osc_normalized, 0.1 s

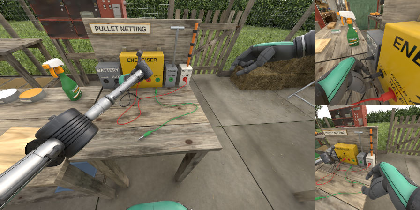R 523 -334 247, -3 65 -76, 100 4 0, 11, tips 15 28 124, 15 66 126, 7 43 74, -10 40 66, -21 39 60. L 736 113 59, 57 0 -82, 1 -100 0, 9, tips 15 -29 125, 15 -64 125, 7 -43 73, -10 -40 65, -22 -39 59. Base. Head -5 32. Camera 182 -8 421, 71 -7 -70, -9 -100 2

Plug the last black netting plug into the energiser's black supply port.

[0.000, 0.000, 0.000, 0.000, 0.000, 0.000, 0.77, 0.000, 0.000, 0.000, 0.000, 0.000, 0.000, 0.000, 0.000, 0.000, 0.000, 0.000, 0.000, 0.000, 0.000, 0.000, 0.000, 0.000, 0.000, 0.000, 0.000, 0.000, 0.96, 0.000, 0.000, 0.000, 0.000, 0.000, 0.000, 0.000, 0.000, 0.000, 0.000, 0.000, 0.000, 0.000, 0.000, 0.000, 0.000, 0.000, 0.000, 0.000, 0.000]
